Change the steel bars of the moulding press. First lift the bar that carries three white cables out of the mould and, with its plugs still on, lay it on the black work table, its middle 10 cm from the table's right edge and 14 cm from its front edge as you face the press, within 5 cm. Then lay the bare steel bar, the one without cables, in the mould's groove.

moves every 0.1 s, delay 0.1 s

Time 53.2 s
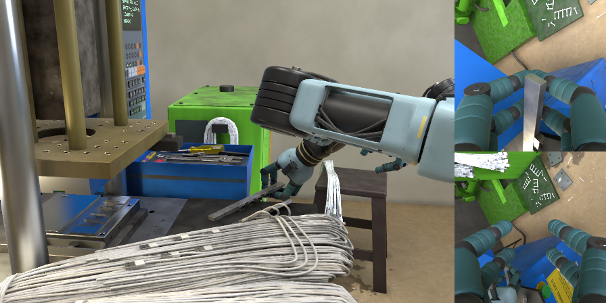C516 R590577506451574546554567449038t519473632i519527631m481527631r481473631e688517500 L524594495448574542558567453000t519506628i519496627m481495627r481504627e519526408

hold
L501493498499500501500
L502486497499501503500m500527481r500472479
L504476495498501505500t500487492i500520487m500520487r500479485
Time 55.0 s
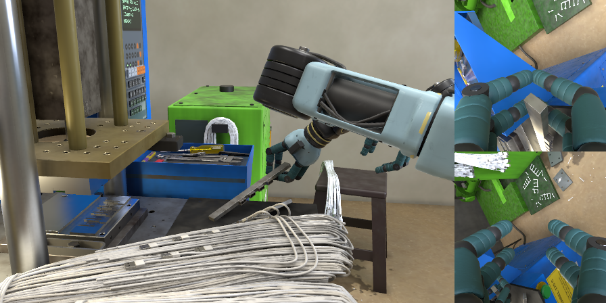C516 R590577506451574546554567449038t519473632i519527631m481527631r481473631e688517500 L526582493443571540551570449000t519508628i519495626m481494625r481507628e520519408

L500500499t500495498i500506497m500506498r500491496
L499505501t500483491i500523486m500523487r500475485
L498511504t500477487i500531478m500532478r500467476
L496519507t500483490i500524483m500525483r500474481
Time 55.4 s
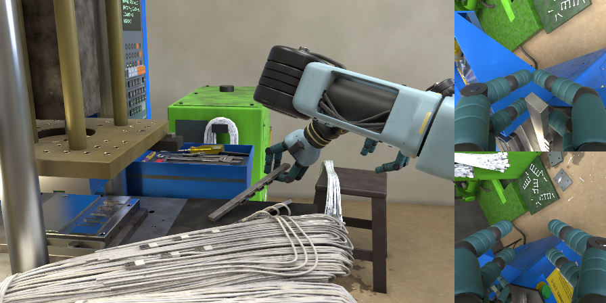C516 R590577506451574546554567449038t519473632i519527631m481527631r481473631e688517500 L526582494443571540551570449000t519507627i519496626m481494626r481505627e520519408

L496523508t500490495i500516490m500516490r500482489
L495525508502501499500t500496498i500507496m500507496r500491495
L497523507504501498500t500502501i500498501m500498501r500501500
L497520505505501498500t500507503i500491504m500491504r500507503
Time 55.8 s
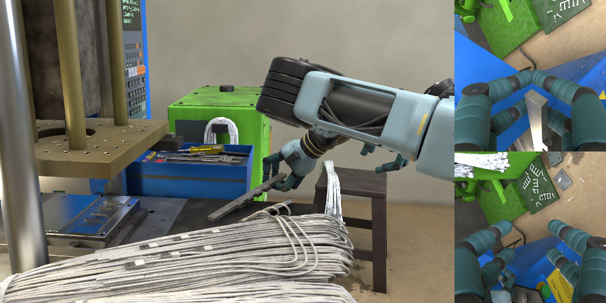C516 R590577506451574546554567449038t519473632i519527631m481527631r481473631e688517500 L524590497443571540551569449000t519507627i519496626m481494626r481505627e521524411

L498516503
L499511501502501499500t500502501i500496502m500496502r500502501
L500507499t500489495i500515492m500515492r500483491
Lt500479488i500529481m500529481r500470480
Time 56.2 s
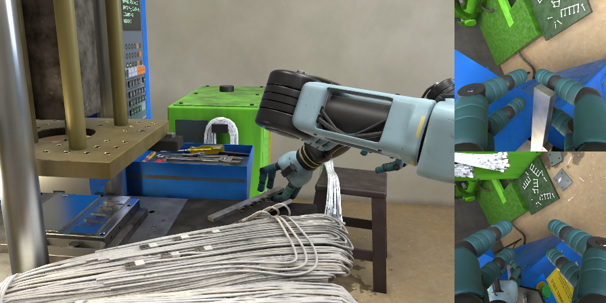C516 R590577506451574546554567449038t519473632i519527631m481527631r481473631e688517500 L523596499445571544552571452008t519513630i519489629m481487629r481512630e521528411

Lt500479488i500530479m500530480r500470479
Lt500486493i500521487m500521487r500479486
Lt500492497i500512493m500513493r500487493
Lt500508504i500490505m500491505r500509505
Lt500510504i500487505m500488505r500512505
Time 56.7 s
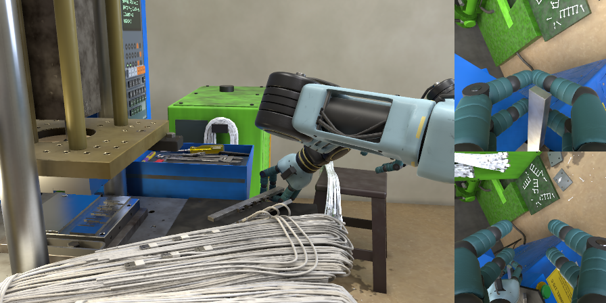C516 R590577506451574546554567449038t519473632i519527631m481527631r481473631e688517500 L523597498445571544552571452000t519507628i519496626m481494626r481505626e521529411

Lt500519503i500478504m500480504r500521504
Lt500514501i500484502m500485502
Lt500507500m500492501r500510501
Li500497500r500503500
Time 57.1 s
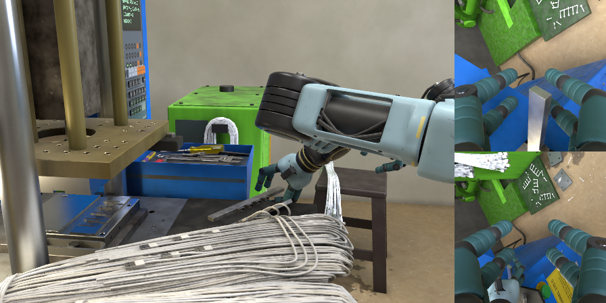C516 R590577506451574546554567449038t519473632i519527631m481527631r481473631e688517500 L523597498445571544552571452031t519525631i519477631m481476631r481523631e521529411

Lt500499500m500501500
Lt500499500i500501500r500499500
Lt500499500
Lt500499500m500501500
Lt500499500i500501500m500501500r500499500
Lt500499500
L502498498t500499500i500502500m500501500r500499500
L504496496501500500500t500499500m500501500r500499500e500494499
L507494494502500499500
L510491491503500498500
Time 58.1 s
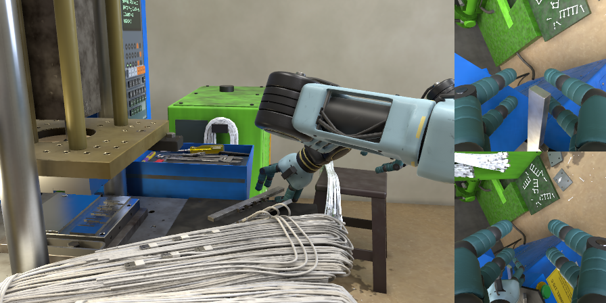C516 R590577506451574546554567449038t519473632i519527631m481527631r481473631e688517500 L524597498445571545552571452028t519522631i519478631m481477631r481523631e521528411

L511489490503499499500
L511487489502498500500
L508486490502497502500
L505486490502496503500
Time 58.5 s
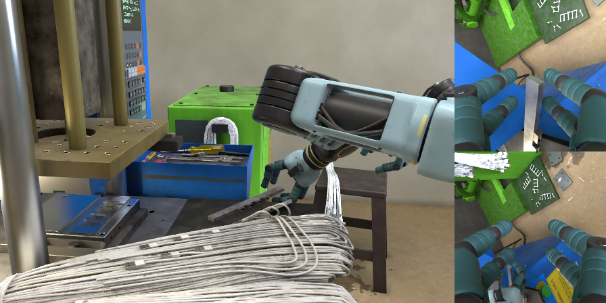C516 R590577506451574546554567449038t519473632i519527631m481527631r481473631e688517500 L527593495446570547553572455028t519522631i519478631m481478631r481522631e520526409

L501488492502496503500
L497492496502496502500
L495496500501497502500
L494498503501497501500
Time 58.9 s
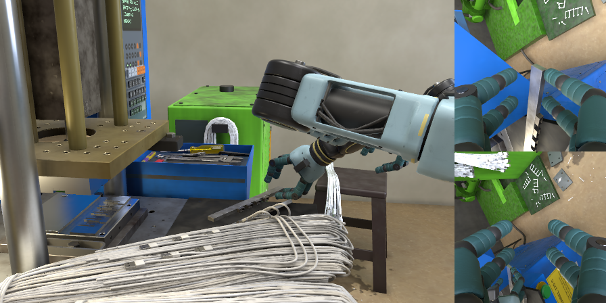C516 R590577506451574546554567449038t519473632i519527631m481527631r481473631e688517500 L528589492442567546553574459028t519522631i519478631m481478631r481522631e519524409

L495499503501498501500
L495499503501498501500
hold
hold
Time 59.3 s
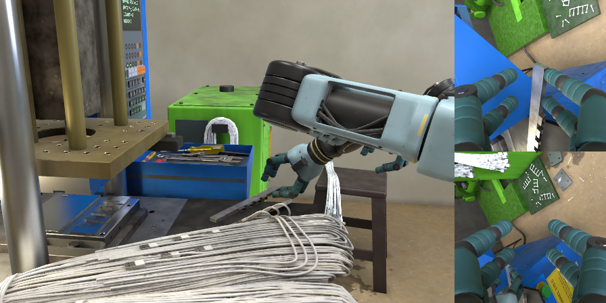C516 R590577506451574546554567449038t519473632i519527631m481527631r481473631e688517500 L526589494439566545553575461028t519522631i519478631m481478631r481522631e520525409

L500501499
L500502499
L501504498501500501500t500499500
L501505498
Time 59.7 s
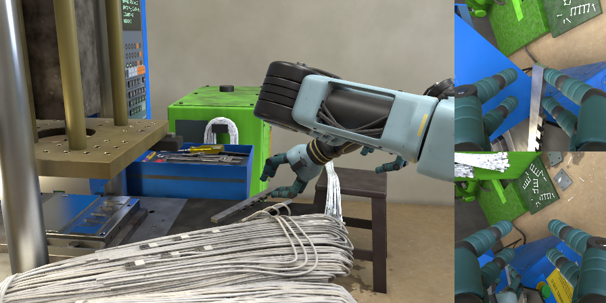C516 R590577506451574546554567449038t519473632i519527631m481527631r481473631e688517500 L526589494439566544553576461028t519522631i519478631m481478631r481522631e520525410

L501507498501500502500
L499508499501500502500
L498508500t500501500
L498507500501500501500
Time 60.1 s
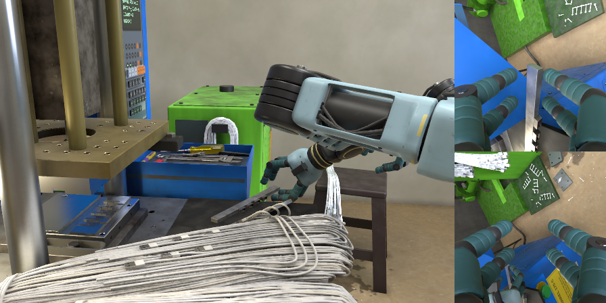C516 R590577506451574546554567449038t519473632i519527631m481527631r481473631e688517500 L526591494438564545551577462027t519521631i519478631m481478631r481522631e520526410

hold
L499502499
hold
hold
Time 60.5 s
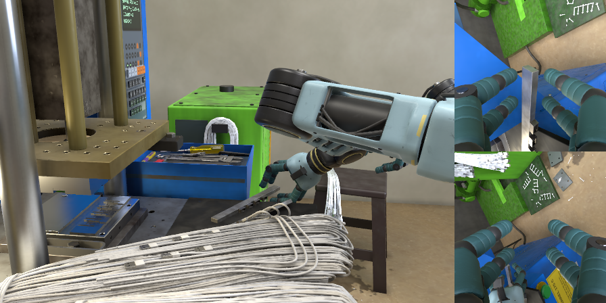C516 R590577506451574546554567449038t519473632i519527631m481527631r481473631e688517500 L525593494437563546551578463028t519522631i519478631m481478631r481522631e521528411

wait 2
Lt500499500m500501500r500499500
Lt500495500i500504500m500505500r500495500
hold
Lt500495500m500505500r500495500
Lt500495500i500504500m500505500r500495500
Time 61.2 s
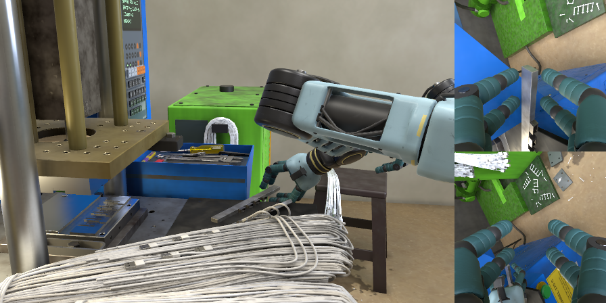C516 R590577506451574546554567449038t519473632i519527631m481527631r481473631e688517500 L525594494437563546551578463022t519519631i519481631m481481631r481519631e521528411

Lt500495500m500505500r500495500
Lt500495500i500504501m500502500r500495500
Lt500495500i500504501m500499500r500495500
Lt500499500i500499500m500502500r500499500
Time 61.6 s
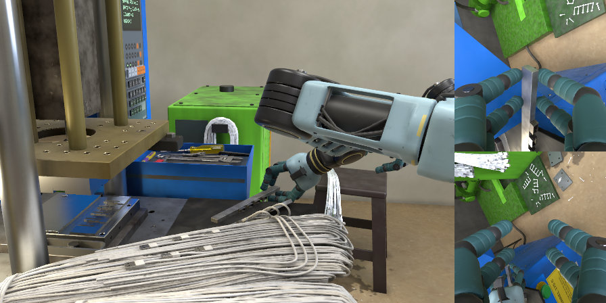C516 R590577506451574546554567449038t519473632i519527631m481527631r481473631e688517500 L525593494437563546551578463013t519514631i519484631m481484631r481514631e521528411

Lt500490495i500516493m500519492r500484493
Lt500481489i500531482m500533482r500471483
Lt500475485i500537475m500538474r500465475
Lt500478487i500532479r500470479
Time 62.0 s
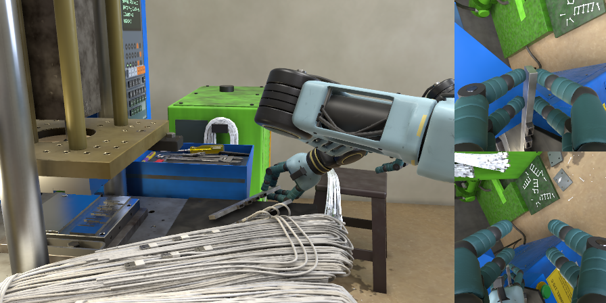C516 R590577506451574546554567449038t519473632i519527631m481527631r481473631e688517500 L525593494437563546551578463004t519509630i519489629m481487631r481507629e521528411

Lm500537474r500472480
hold
Li500532478
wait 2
L502494498500499500500e501494500
L503487497498500501500e503490502
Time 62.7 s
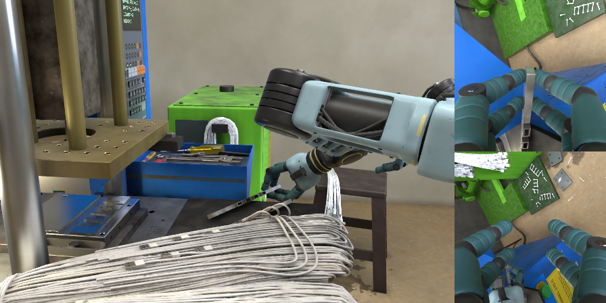C516 R590577506451574546554567449038t519473632i519527631m481527631r481473631e688517500 L525593494437563546550578462002t518508629i519490629m481487630r481506628e520528411

L504477495497500503500
L504471494495501504500t500480489
L504470494496501504500
L503475495496501503500t500481490i500533477m500533476r500468478
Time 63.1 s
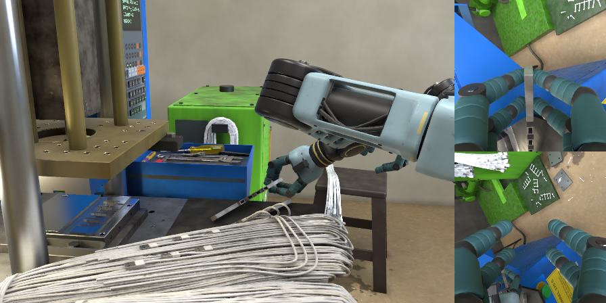C516 R590577506451574546554567449038t519473632i519527631m481527631r481473631e688517500 L526588493436563544548578460002t519507628i519489629m481490630r481509629e521523410

L502484497497500502500
hold
L501496499
hold
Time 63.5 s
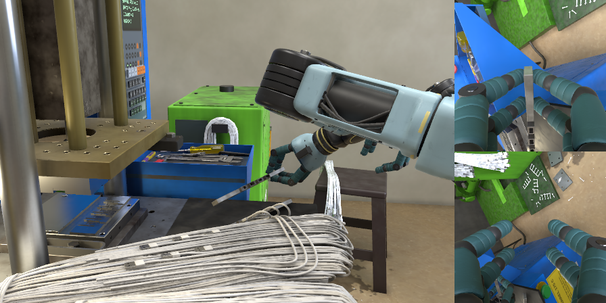C516 R590577506451574546554567449038t519473632i519527631m481527631r481473631e688517500 L527582492435563543547577457002t519507628i519489629m481490630r481509629e521520409

hold
L497493490499499501500
L493487480498498500500e491489484
L486479467498497500500e485486473
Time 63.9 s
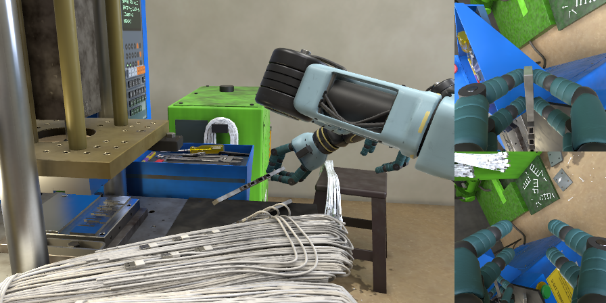C516 R590577506451574546554567449038t519473632i519527631m481527631r481473631e688517500 L527581491435563542547577457002t519507628i519489629m481490630r481509629e521520409

L479476458498496500500e481484463
L470479456500496502500t500482491e479488457
L461486458501495504500e481493457
L454493464502495506500e482500457
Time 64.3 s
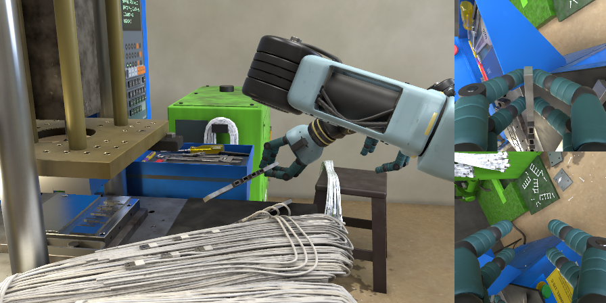C516 R590577506451574546554567449038t519473632i519527631m481527631r481473631e688517500 L520574479434563540548577458002t519507628i519489629m481490630r481509629e515515398

L449498469503494508500e486504463
L446502478503494509500e489506470
L444504486503493510500e493508481
L443507494503493511500e495510490
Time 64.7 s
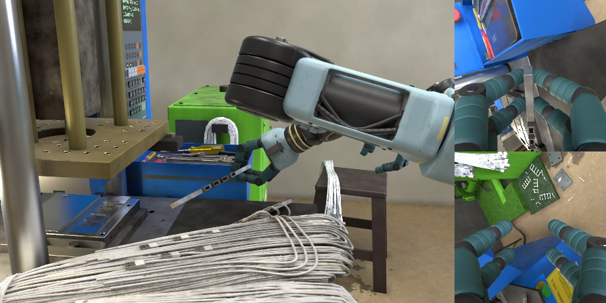C516 R590577506451574546554567449038t519473632i519527631m481527631r481473631e688517500 L503573468427557538545582465002t519507628i519489629m481491630r481509629e509516384

L442508499503494512500e495517495
L442509501503494511500e495521498
L444509502503495509500i500534476r500467477e496520500
L446507502503496507500e498514502
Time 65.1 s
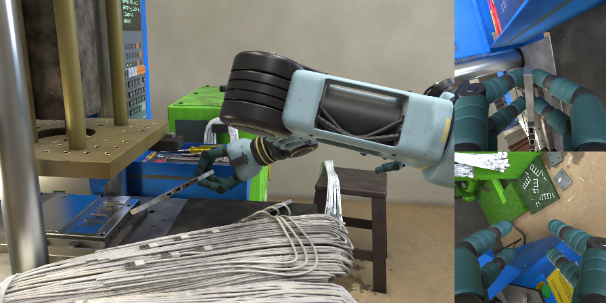C516 R590577506451574546554567449038t519473632i519527631m481527631r481473631e688517500 L483575468418546535538588472002t519507628i519489629m481491630r481509629e507521381

L450506504502497506500e499511503
L452504504502498504500e500508506
L454504504502498504500e501507509
L460503504502498503500
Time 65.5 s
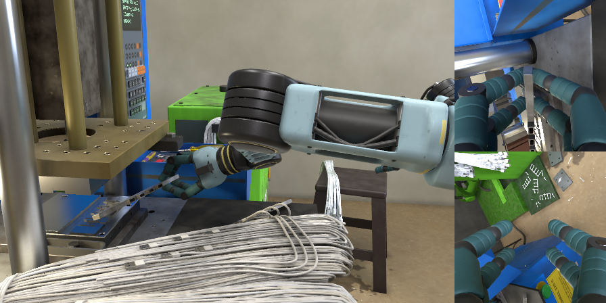C516 R590577506451574546554567449038t519473632i519527631m481527631r481473631e688517500 L464578469414540532533591476002t519507628i519489630m481491630r481509629e506526381

L469502503
L482500502
Lt499483491i500534475
hold
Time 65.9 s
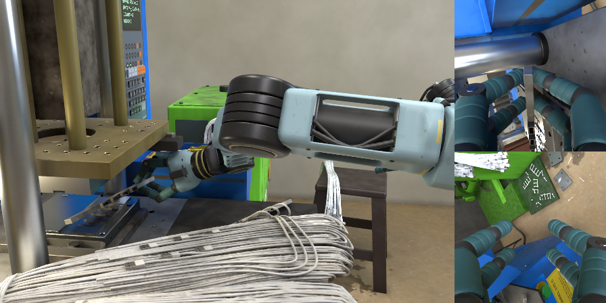C516 R590577506452574546554567449038t519473632i519527631m481527631r481473631e688517500 L452580470413537531532592479002t519507628i519489630m481491630r481509629e507527383

hold
L501499499
hold
L501500500499499501500
L500501500
L500503501
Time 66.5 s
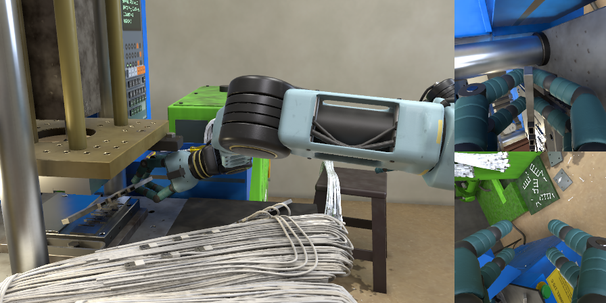C516 R590577506451574546554567449038t519473632i519527631m481527631r481473631e688517500 L452580471413537531532593479002t519507628i519489629m481491630r481509629e507528383

L499505501499499501500
L500505501
L500503500499499501500
L500501500499499500500
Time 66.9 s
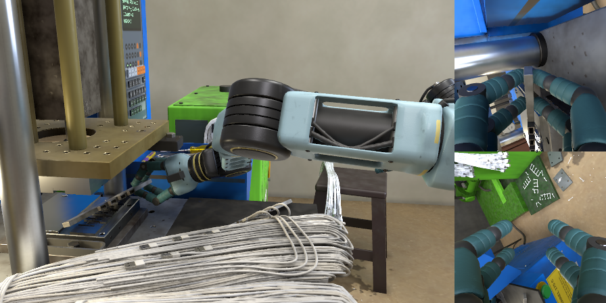C516 R590577506452574546554567449038t519473632i519527631m481527631r481473631e688517500 L451582471412537530532593480002t519507628i519489629m481491630r481509629e507529385

Lt500484492m500533475
hold
hold
L501500499500500500500t500491497i500519490m500519490r500482491
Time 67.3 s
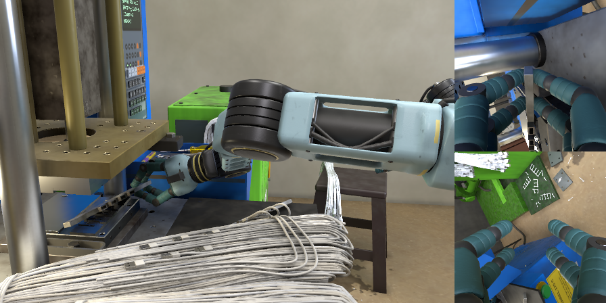C516 R590577506451574546554567449038t519473632i519527631m481527631r481473631e688517500 L451582471412537529532593480002t519508629i519489629m481490630r481509629e507529386

Lt499500500i500499500m500500501r500501500
L501501499t500502500i500498500m500498500r500502500
Lt500504500i500496500m500496500r500504500
Lt500508500i500493500m500492499r500507500
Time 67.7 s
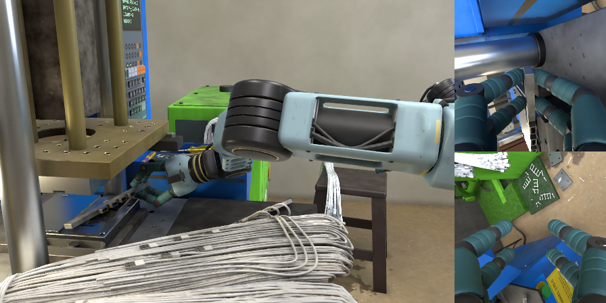C516 R590577506451574546554567449038t519473632i519527631m481527631r481473631e688517500 L451582471412537529532593480008t518510629i519486630m481488631r481512630e507529386

Lt500510501i500492500m500490500r500508500
Li500493501m500493501
Lt500504501i500498501r500504501
hold
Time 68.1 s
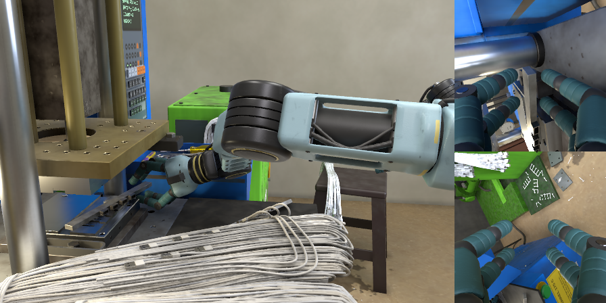C516 R590577506451574546554567449038t519473632i519527631m481527631r481473631e688517500 L451583471412537529532592480026t518520630i519478631m481479631r481520630e507529386

hold
hold
hold
Lt500501501
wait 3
L501499502501500500500
L503499504503500499500
L504499508505500498500
L505499510506501498500
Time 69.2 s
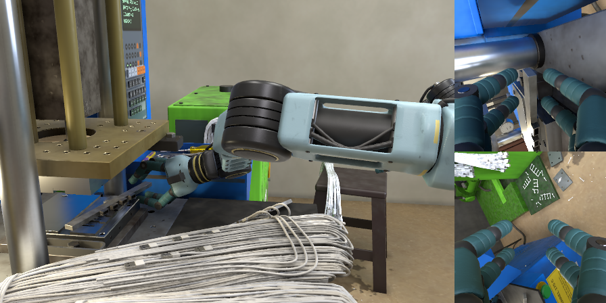C516 R590577506451574546554567449038t519473632i519527631m481527631r481473631e688517500 L451583472412537530532593481026t518522631i519479631m481479631r481521631e507530386

L505499510506501498500
L505500508505501498500
L503500505
hold
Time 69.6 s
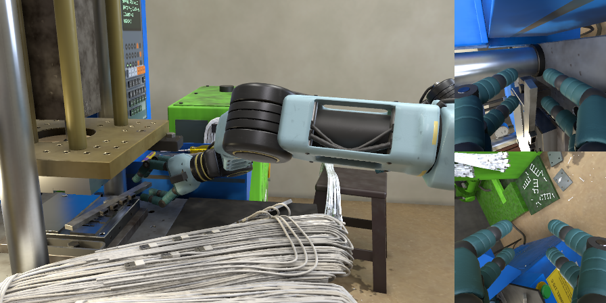C516 R590577506451574546554567449038t519473632i519527631m481527631r481473631e688517500 L453583475413537533535593487026t518522631i519479631m481479631r481521631e508530388

hold
hold
L501499500t500494500i500505500m500505500r500495500
hold
Lt500494500i500505500m500505500r500495500
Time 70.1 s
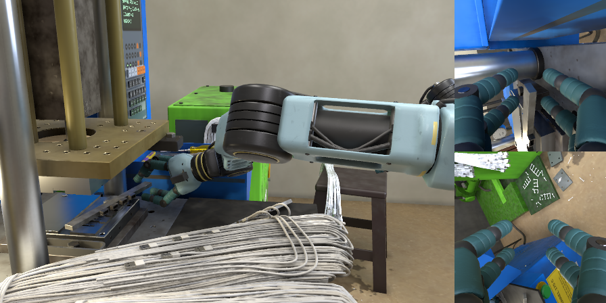C516 R590577506451574546554567449038t519473632i519527631m481527631r481473631e688517500 L453583476414538533535593487024t518520632i519480631m481480631r481520631e508531388

Lt500494500i500505500m500505500r500495500
L501499499t500494500i500505500m500505500r500495500
Lt500494500i500505500m500505500r500495500
Lt500494500i500505500m500501500r500495500
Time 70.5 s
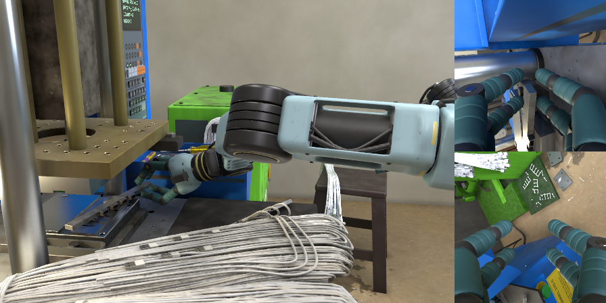C516 R590577506451574546554567449038t519473632i519527631m481527631r481473631e688517500 L453583476414538533535593487010t518512632i519486631m481485631r481514631e508531388

Lt500494499i500505500m500500499r500495500
Li500505500r500495500
Li500505500r500500499
Lt500498499i500503498m500505498r500496498
